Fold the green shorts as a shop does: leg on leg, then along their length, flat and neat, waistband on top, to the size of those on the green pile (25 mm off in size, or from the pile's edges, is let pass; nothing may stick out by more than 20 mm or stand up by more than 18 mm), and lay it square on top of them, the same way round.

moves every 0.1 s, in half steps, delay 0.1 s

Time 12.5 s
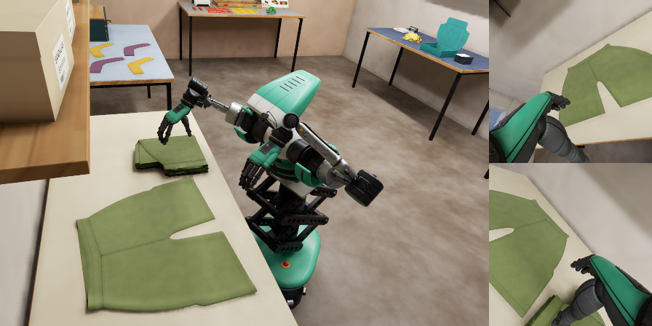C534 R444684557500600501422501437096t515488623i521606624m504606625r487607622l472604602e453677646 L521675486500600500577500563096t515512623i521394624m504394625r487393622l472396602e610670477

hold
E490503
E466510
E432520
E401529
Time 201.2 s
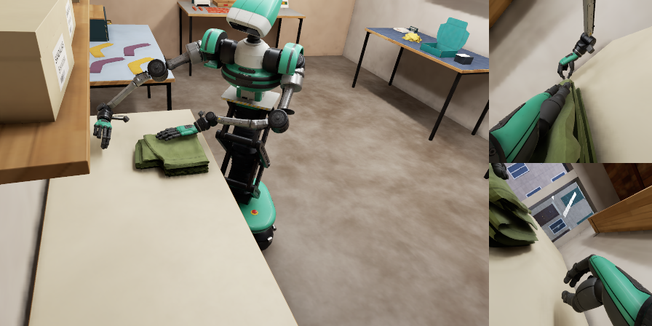C534 R353725594499571430539435434012t515533624i523561625m507561625r490540566l479539560e400663681 L430733624459590484584544531030t556396574i527357597m504347603r482356597l460377585e553688619

L502512499
L502512499
L500512500
L500512500
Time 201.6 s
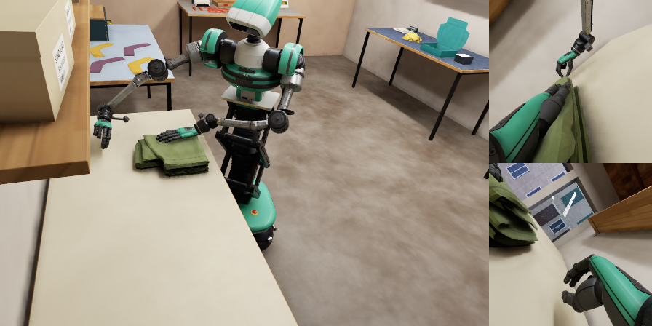C534 R353725594499571430539435434012t515533624i523561625m507561625r490540566l479539560e400663681 L430736624459590484584544531030t556396574i527356596m504347602r482355597l460377585e553689621

Lm501500500
L502510499
Lm501501501
L502508499
Li499502502
Lm501501502
L502512499502500496500m501502502r501500501
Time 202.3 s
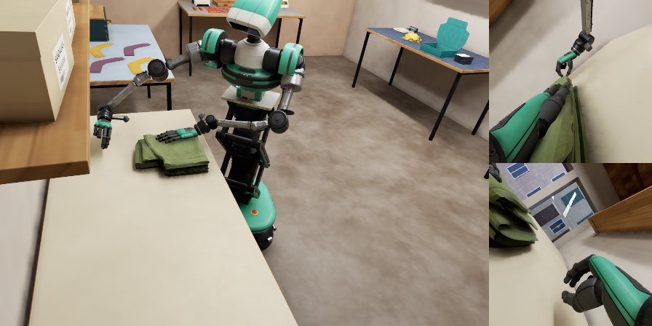C534 R353725594498571430539435434012t515533624i523561625m507561625r490540566l479539560e400663680 L429736625458589485584545531031t556396574i527356596m504346601r482355597l460377585e553690621

L502514499501500494500i499502502
L503518498501500494500i500502503m500502502
L504520499501500494500m500502503r500501502
L504522499m500503504
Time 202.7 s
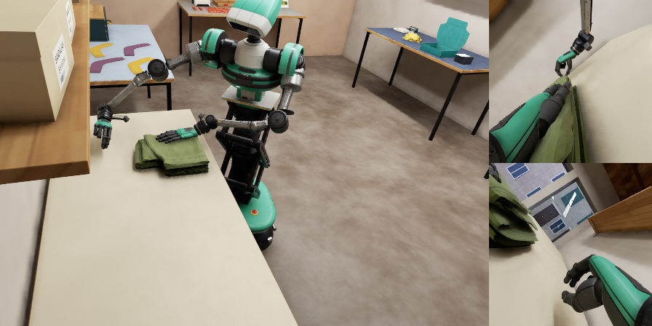C534 R353725594498571429539435434012t515533624i523561625m507561625r490540566l479539560e400663680 L429737625459590485584544531031t556396574i526356596m504345600r483354597l460377585e553690621

L503524498501498492500t499500501i500503504l500500501
Lt498500501m501504505
Lt497500501i500504504m501505505
Lt496500501
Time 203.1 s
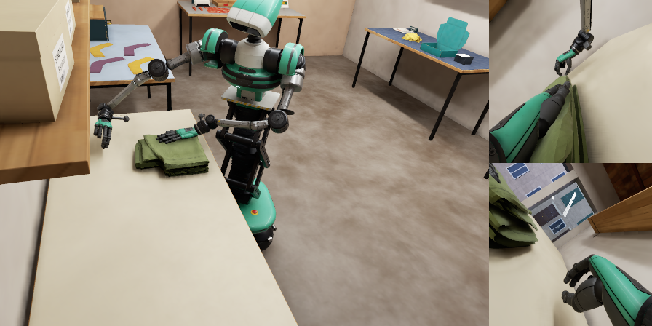C534 R353725594498571429539435434012t515533624i523561625m507561625r490540566l479539560e400663680 L430737625459590485584543532031t555396574i527355596m504345600r482354597l460376584e552690621

Lm501505505r501502501
L503524498t496499502m501505506r501502501
Lt499500502i500503503r501502500
Lm501506506
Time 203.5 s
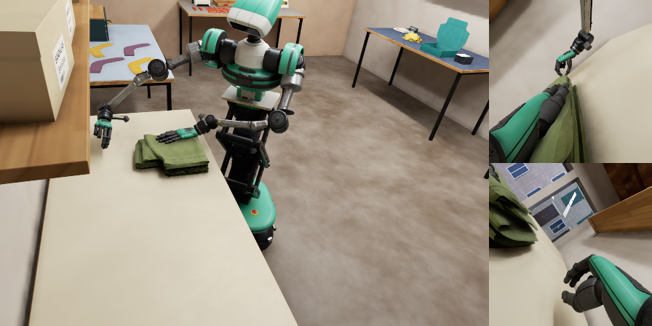C534 R353725594498571429539435434012t515533624i523561626m507561625r490540566l479539560e400663680 L430737625459590485584544532030t552395574i527356597m504345600r482355597l460377585e553690621

Li500503503m501506506r500502499
Ll501501500
Lm501506507r500504503
Lr500502503l500501499
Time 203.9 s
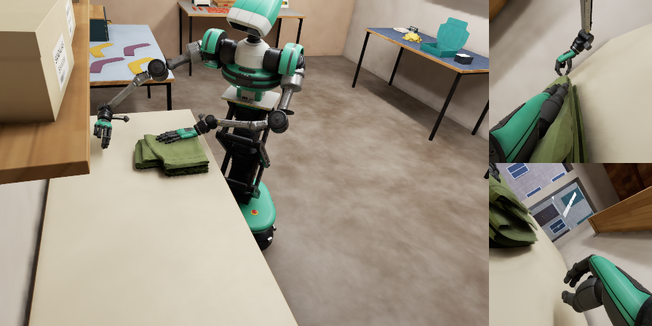C534 R353725594498571429539435434012t515533624i523561625m507561625r490540566l479539560e400663680 L429737625459590485584543532028t551395574i527357597m504346600r483355595l460377585e552690621

Lm500507508r500502504
L503520498t501501501l500501500
L503514498501500494500r500504505l500502502
L503508498r500502504
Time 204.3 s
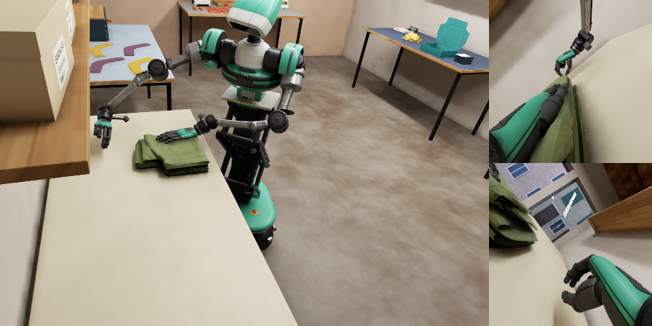C534 R353725594498571429539435434012t515533624i523561626m507561625r490540566l479539560e400663680 L430737625459590485584543532028t551395574i527357597m504346601r482355596l460377584e552690621

L503502498i500502503m501507507r500502503l500502503
L502494499r500501502
L502486499500500497500e497486487
L502478499t502500500m500504505l500500501
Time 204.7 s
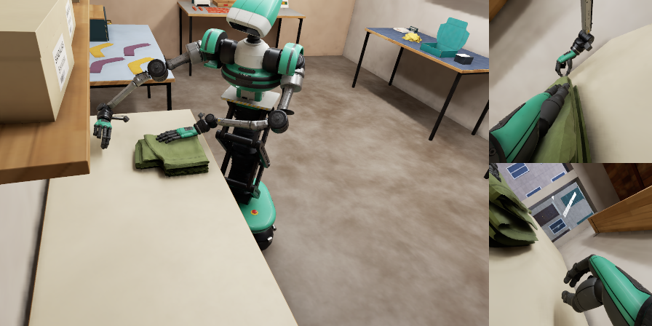C534 R353725594499571430539435434012t515533624i523561626m507561625r490540566l479539560e400663681 L430735625460590485585543532028t552395575i527358598m505348604r483356599l460379586e553689620

L502470499t503500499i500499499m500502503r500499499l500499500
L500466500t503500499i500498498m499500500r500499498l500498499
L502464499i500498497m499496495r500499498l500498498
L507464500500500497500t502501500m500495494
